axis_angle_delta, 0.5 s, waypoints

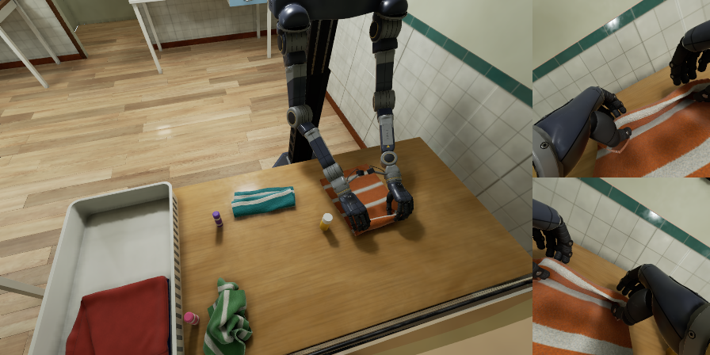R 728 -91 840, 52 21 -83, 84 1 54, 29, tips 15 25 124, 21 70 125, 4 67 125, -13 68 123, -28 69 110. L 728 53 839, 53 -21 -82, -84 -1 -54, 28, tips 15 -25 124, 21 -69 126, 4 -68 125, -13 -66 122, -29 -69 110. Base. Camera 1041 -567 1733, -58 14 -80, 26 97 -1

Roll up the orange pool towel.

right position: -0.4 0.0 2.9; rotation: -0.03 1.00 0.01 2.9; gripper: 3.4; thumb: 0.0 -0.2 0.0; index: 0.0 0.2 0.0; middle: 0.0 0.4 0.0; ring: 0.0 0.3 -0.1; little: 0.1 0.5 -0.1
left position: -0.5 0.3 3.0; rotation: -0.11 0.99 0.05 2.9; gripper: 3.4; thumb: 0.0 0.3 0.0; index: 0.0 -0.2 0.0; middle: 0.0 -0.3 0.0; ring: 0.0 -0.5 -0.1; little: 0.1 -0.5 0.0
base: 0.0 0.0 0.0
